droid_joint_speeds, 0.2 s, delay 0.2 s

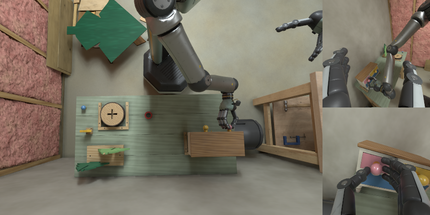R joints 54 7 -112 54 -41 -104 -117, 635 -227 148, 72 -69 0, -65 -68 35, 26, tips 0 -23 145, 23 20 146, 0 22 147, -23 21 146. L joints 45 43 -24 105 -64 39 127, 498 54 558, -13 -99 -7, -94 14 -32, 126, tips 0 76 145, 23 -74 147, 0 -74 147, -23 -74 147. Torso joints 936. Base. Camera 376 -503 1190, -7 8 -99, 70 71 0

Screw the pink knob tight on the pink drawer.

[0.06, 0.15, -0.17, 0.30, 0.82, -0.02, 1.20, 0.93, 0.000, 0.028, -0.007, 0.000, -0.013, -0.002, 0.000, -0.020, -0.002, 0.000, -0.013, -0.002, 0.00, 0.00, 0.00, 0.00, 0.00, 0.00, 0.00, 0.00, 0.000, 0.000, 0.000, 0.000, 0.000, 0.000, 0.000, 0.000, 0.000, 0.000, 0.000, 0.000, 0.000, 0.000, 0.000, 0.00]
